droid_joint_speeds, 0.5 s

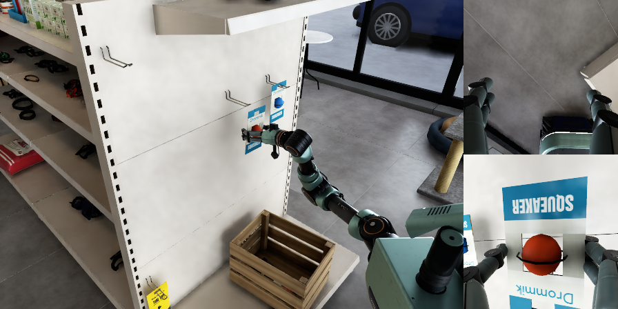R joints 58 66 115 13 -109 -56, 447 -622 861, 55 -80 -23, 83 55 4, 82, tips 0 -54 146, 12 46 146, -12 44 146. L joints 52 0 51 0 -103 90, 656 237 314, 0 0 -100, 0 -100 0, 126, tips 0 75 145, 12 -74 147, -12 -74 147. Torso joints 285. Camera 562 550 1494, -2 -85 -53, -100 2 0

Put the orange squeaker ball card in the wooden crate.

[-0.65, 0.23, 0.03, 0.24, -0.01, 0.91, 0.47, 0.000, 0.000, 0.000, 0.000, 0.000, 0.000, 0.000, 0.000, 0.000, 0.00, 0.00, 0.00, 0.00, 0.00, 0.00, 0.00, 0.000, 0.000, 0.000, 0.000, 0.000, 0.000, 0.000, 0.000, 0.000, 0.000]
